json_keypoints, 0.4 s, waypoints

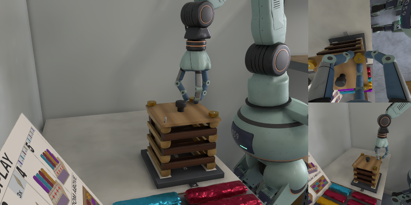R 295 90 196, 0 0 -100, -77 63 0, 32, tips 0 -24 147, 21 12 146, -20 12 147. Base. Camera 637 850 444, -25 -92 -31, -96 27 0
{"arm": {"points": [295.4, 89.7, 315.9, 315.2, 73.6, 195.8, 275.1, 106.4, 196.0], "thumb": [0.0, -24.2, 146.6], "index": [20.5, 12.4, 146.4], "middle": [-20.4, 11.9, 146.6]}, "base": [0.0, 0.0, 0.000]}

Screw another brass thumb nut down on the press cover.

{"arm": {"points": [295.4, 89.9, 315.9, 320.9, 92.6, 195.8, 269.2, 87.4, 196.0], "index": [20.3, 12.4, 146.3], "middle": [-20.6, 11.7, 146.5]}}
